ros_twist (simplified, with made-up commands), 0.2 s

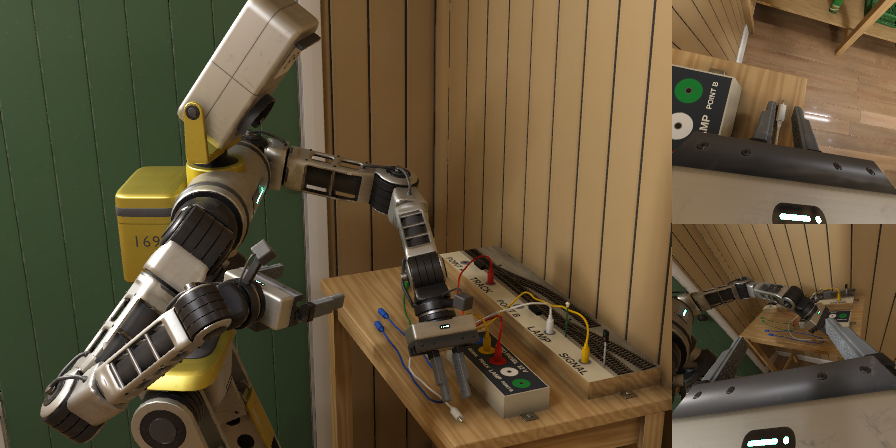R 223 -280 279, 55 82 -18, 81 -57 -14, 110. L 451 -180 45, 23 -57 -79, -93 -38 0, 23. Base. Camera 393 -1587 872, -9 93 -35, 100 8 -3

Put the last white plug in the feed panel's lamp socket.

right_twist: {linear: {x: 0.000, y: 0.000, z: 0.000}, angular: {x: 0.00, y: 0.00, z: 0.00}}
right_gripper: {position: 0.110}
left_twist: {linear: {x: 0.001, y: 0.001, z: -0.077}, angular: {x: 0.00, y: 0.00, z: 0.00}}
left_gripper: {position: 0.023}
cmd_vel: {linear: {x: 0.000, y: 0.000}, angular: {z: 0.00}}
